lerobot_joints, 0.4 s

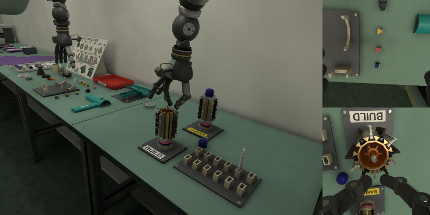R joints 92 57 -117 112 -61 -4 49, 448 -278 159, 0 11 -99, -6 99 11, 10, tips 0 -15 145, 23 83 143, 0 13 147, -23 88 140. L joints -46 120 9 115 -45 3 -139, 402 437 182, 0 0 -100, 0 -100 0, 126, tips 0 76 145, 23 -74 147, 0 -74 147, -23 -74 147. Torso joints 825. Base. Camera -48 -697 404, 67 64 -38, 70 -71 4
{"right_j1.pos": 92.2, "right_j2.pos": 57.0, "right_j3.pos": -116.6, "right_j4.pos": 112.1, "right_j5.pos": -61.5, "right_j6.pos": -4.3, "right_j7.pos": 49.0, "right_grip.pos": 8, "right_thumb_x.pos": 0.0, "right_thumb_y.pos": -14.8, "right_thumb_z.pos": 144.9, "right_index_x.pos": 23.0, "right_index_y.pos": 82.8, "right_index_z.pos": 142.9, "right_middle_x.pos": 0.0, "right_middle_y.pos": 12.5, "right_middle_z.pos": 147.0, "right_ring_x.pos": -23.0, "right_ring_y.pos": 88.5, "right_ring_z.pos": 140.4, "left_j1.pos": -46.2, "left_j2.pos": 120.0, "left_j3.pos": 9.1, "left_j4.pos": 115.2, "left_j5.pos": -44.9, "left_j6.pos": 2.9, "left_j7.pos": -138.7, "left_grip.pos": 100, "left_thumb_x.pos": 0.0, "left_thumb_y.pos": 75.8, "left_thumb_z.pos": 144.9, "left_index_x.pos": 23.0, "left_index_y.pos": -74.1, "left_index_z.pos": 146.5, "left_middle_x.pos": 0.0, "left_middle_y.pos": -74.1, "left_middle_z.pos": 146.5, "left_ring_x.pos": -23.0, "left_ring_y.pos": -74.1, "left_ring_z.pos": 146.5, "t1.pos": 825.2, "forward.pos": 0.0, "left.pos": 0.0, "turn_left.pos": 0.0}

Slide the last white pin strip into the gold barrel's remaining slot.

{"right_j1.pos": 95.6, "right_j2.pos": 64.3, "right_j3.pos": -115.7, "right_j4.pos": 111.1, "right_j5.pos": -65.5, "right_j6.pos": -1.0, "right_j7.pos": 42.2, "right_grip.pos": 11, "right_thumb_x.pos": 0.0, "right_thumb_y.pos": -17.5, "right_thumb_z.pos": 144.8, "right_index_x.pos": 23.0, "right_index_y.pos": 100.8, "right_index_z.pos": 130.6, "right_middle_x.pos": 0.0, "right_middle_y.pos": 14.9, "right_middle_z.pos": 147.1, "right_ring_x.pos": -23.0, "right_ring_y.pos": 101.3, "right_ring_z.pos": 130.5, "left_j1.pos": -46.1, "left_j2.pos": 120.0, "left_j3.pos": 9.1, "left_j4.pos": 115.3, "left_j5.pos": -45.0, "left_j6.pos": 2.8, "left_j7.pos": -138.6, "left_grip.pos": 100, "left_thumb_x.pos": 0.0, "left_thumb_y.pos": 75.8, "left_thumb_z.pos": 144.9, "left_index_x.pos": 23.0, "left_index_y.pos": -74.1, "left_index_z.pos": 146.5, "left_middle_x.pos": 0.0, "left_middle_y.pos": -74.1, "left_middle_z.pos": 146.5, "left_ring_x.pos": -23.0, "left_ring_y.pos": -74.1, "left_ring_z.pos": 146.5, "t1.pos": 825.1, "forward.pos": 0.0, "left.pos": 0.1, "turn_left.pos": 0.0}
